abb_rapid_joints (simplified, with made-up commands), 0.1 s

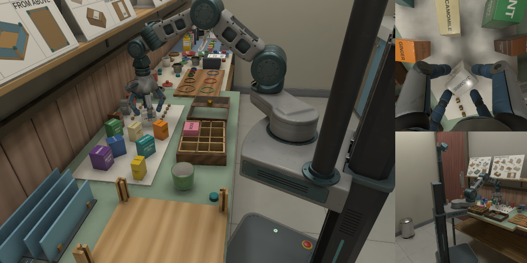R joints 38 -55 45 78 0 57 56, 641 35 77, 0 0 -100, 78 -62 0, 65, tips 0 -42 158, 42 0 157, 0 42 158, -43 0 157. Torso joints 592. Base. Camera -86 760 600, 47 -70 -54, -84 -54 -2
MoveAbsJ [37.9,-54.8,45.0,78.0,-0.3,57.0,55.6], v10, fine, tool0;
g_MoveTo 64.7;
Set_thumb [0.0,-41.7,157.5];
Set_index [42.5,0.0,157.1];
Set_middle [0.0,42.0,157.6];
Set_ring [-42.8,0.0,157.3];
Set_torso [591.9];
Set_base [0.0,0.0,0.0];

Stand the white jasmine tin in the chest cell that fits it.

MoveAbsJ [37.7,-54.7,45.6,78.0,0.0,56.5,55.5], v40, fine, tool0;
g_MoveTo 42.8;
Set_thumb [0.0,-29.4,157.5];
Set_index [31.2,0.0,157.1];
Set_middle [0.0,29.3,157.6];
Set_ring [-30.8,0.0,157.3];
